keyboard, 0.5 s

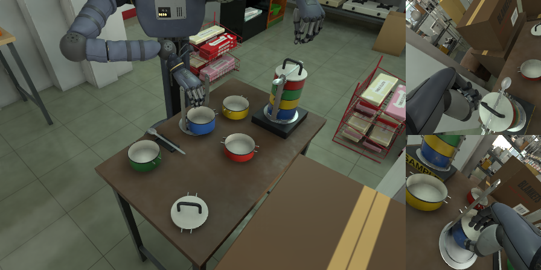R -27 639 868, 12 99 -10, 72 -16 -67, 26, tips 15 26 124, 21 67 126, 4 68 125, -12 68 122, -28 70 109. L 313 382 854, 0 100 0, -25 0 97, 0, tips 12 -39 120, 23 -46 124, 4 -49 124, -12 -51 122, -27 -53 109. Camera 734, 0 69 73, 100 0 0

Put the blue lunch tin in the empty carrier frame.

R> a1 f25 x1 L> thumb 1 -7 -3 index 0 4 -1 middle 0 2 -1
